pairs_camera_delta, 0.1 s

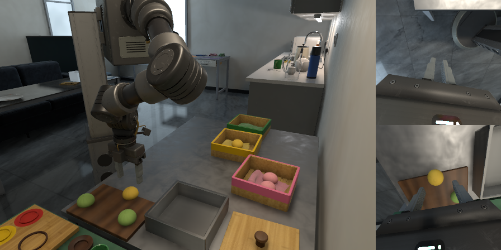R -190 169 786, 1 92 38, 89 16 -42, 68. L -125 -254 1498, 1 93 37, -65 28 -70, 16. Base. Camera 548, -1 -93 -38

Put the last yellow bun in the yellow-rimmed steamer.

R: position x=-4 y=+29 z=+18 rotation rx=-0.4 ry=+0.3 rz=+0.5 | L: position x=+0 y=+0 z=+0 | base forward=+0 left=+0 turn_left=+0.0
